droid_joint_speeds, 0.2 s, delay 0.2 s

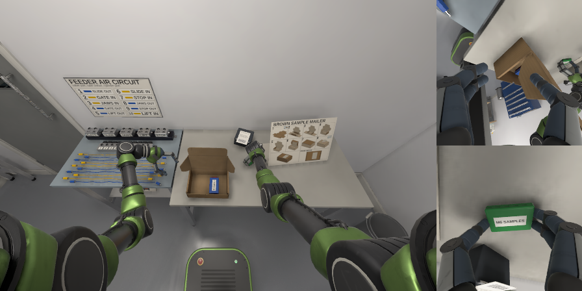R joints -3 31 42 -36 -45 -105, 700 -223 819, 13 12 -98, -65 76 0, 70, tips 0 -42 145, 12 45 146, -12 45 147. L joints 25 19 77 64 -97 122, 555 266 968, -14 -51 -85, 64 -70 32, 72, tips 0 45 146, 12 -44 147, -12 -44 147. Torso joints 737. Base. Head 0 52. Camera 110 1 1736, 61 0 -79, 0 -100 0

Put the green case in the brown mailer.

[-0.19, -0.71, 1.34, 0.08, -0.55, -0.27, 0.56, 0.000, 0.000, 0.000, 0.000, 0.000, 0.000, 0.000, 0.000, 0.000, 0.00, 0.00, 0.01, 0.00, 0.00, 0.00, 0.43, 0.000, 0.000, 0.000, 0.000, 0.000, 0.000, 0.000, 0.000, 0.000, 0.000, 0.000, 0.000, 0.00, 0.00, 0.00]
